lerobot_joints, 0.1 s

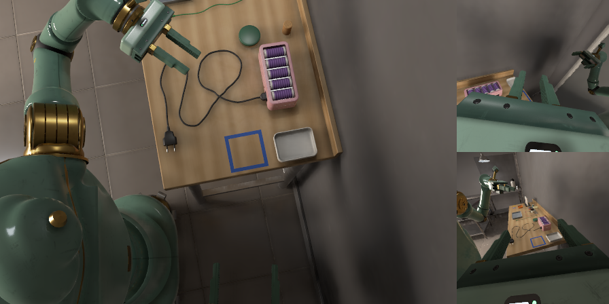R joints 39 19 -12 126 -115 87 -56, 415 -35 1159, 10 99 -11, 99 -8 11, 97. L joints -14 46 74 138 -92 88 -35, 329 368 1194, 78 -58 -24, -57 -81 10, 30. Torso joints 313. Camera 386 -6 2154, 1 19 -98, 100 -6 0
{"right_j1.pos": 38.7, "right_j2.pos": 18.6, "right_j3.pos": -11.6, "right_j4.pos": 126.2, "right_j5.pos": -114.6, "right_j6.pos": 87.1, "right_j7.pos": -55.7, "right_grip.pos": 88, "left_j1.pos": -14.2, "left_j2.pos": 45.6, "left_j3.pos": 73.5, "left_j4.pos": 138.2, "left_j5.pos": -92.1, "left_j6.pos": 88.2, "left_j7.pos": -35.3, "left_grip.pos": 28, "t1.pos": 313.5}

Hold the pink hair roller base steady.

{"right_j1.pos": 45.4, "right_j2.pos": 13.2, "right_j3.pos": -18.4, "right_j4.pos": 121.1, "right_j5.pos": -120.5, "right_j6.pos": 86.8, "right_j7.pos": -52.2, "right_grip.pos": 88, "left_j1.pos": -15.9, "left_j2.pos": 53.9, "left_j3.pos": 74.5, "left_j4.pos": 138.8, "left_j5.pos": -98.2, "left_j6.pos": 88.5, "left_j7.pos": -23.5, "left_grip.pos": 28, "t1.pos": 312.9}
